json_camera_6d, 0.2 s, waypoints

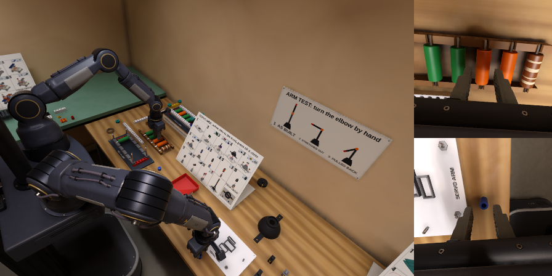R -22 428 845, -10 75 65, -74 38 -55, 30. L -293 -13 1317, -10 75 65, 66 54 -52, 32. Base. Camera 930, 10 -75 -65
{"right": {"position": [-0.022, 0.428, 0.845], "rotation": [0.666, 0.536, -0.519, -0.740, 0.383, -0.553], "gripper": 0.030}, "left": {"position": [-0.293, -0.013, 1.317], "rotation": [0.743, -0.378, 0.552, 0.662, 0.537, -0.523], "gripper": 0.032}, "base": [0.000, 0.000, 0.000]}

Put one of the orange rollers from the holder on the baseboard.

{"right": {"position": [-0.022, 0.428, 0.845], "rotation": [0.666, 0.536, -0.519, -0.739, 0.384, -0.553], "gripper": 0.030}, "left": {"position": [-0.295, -0.002, 1.326], "rotation": [0.743, -0.379, 0.551, 0.662, 0.537, -0.523], "gripper": 0.032}, "base": [0.000, 0.000, 0.000]}
